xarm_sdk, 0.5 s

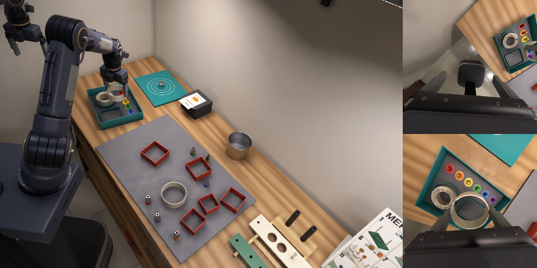R 539 -236 980, 0 0 -100, -26 -97 0, 86. L 472 57 1154, 0 0 -100, 0 -100 0, 110. Base. Camera -399 -638 1791, 68 -1 -73, 11 -99 12
right.set_servo_cartesian([539.1, -235.8, 980.3, 180.0, 0.1, -14.8])
right.set_gripper_position(666)
left.set_servo_cartesian([472.3, 57.3, 1153.8, -179.9, 0.1, 0.0])
left.set_gripper_position(850)
base.move(0.0, 0.0, 0.0)

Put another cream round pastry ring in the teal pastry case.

right.set_servo_cartesian([575.3, -156.6, 958.4, 180.1, 0.0, -14.7])
right.set_gripper_position(636)
left.set_servo_cartesian([472.5, 57.8, 1153.6, -179.9, 0.1, 0.0])
base.move(0.2, 0.1, 0.0)
